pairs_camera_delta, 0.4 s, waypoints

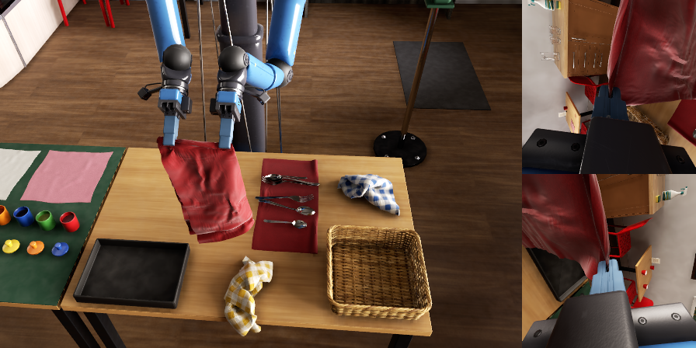R -230 -83 1147, -5 98 -19, -9 -19 -98, 3. L -89 -74 1135, -8 98 -18, 8 19 98, 4. Base. Camera 1156, -3 -70 -72

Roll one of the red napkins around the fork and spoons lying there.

R: position x=-3 y=+0 z=-2 rotation rx=-0.3 ry=+0.2 rz=+0.6 grip=-3 | L: position x=+3 y=+0 z=-3 rotation rx=-0.6 ry=-0.1 rz=-0.6 grip=-4 | base forward=+0 left=+0 turn_left=+0.0
